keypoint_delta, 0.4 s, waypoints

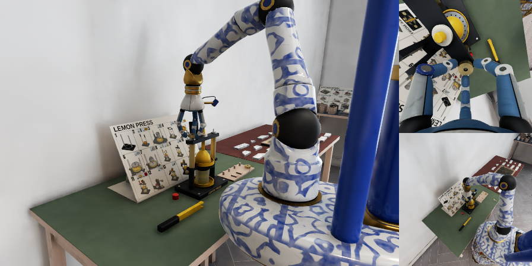R -23 248 975, -1 100 0, -19 0 -98, 35, tips 0 -26 146, 22 13 146, -22 12 146. Base. Camera 493, 1 24 97, 100 -2 0

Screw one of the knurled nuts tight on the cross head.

R500500500460500499539501502t500499500i501500500m500500500 B500500500
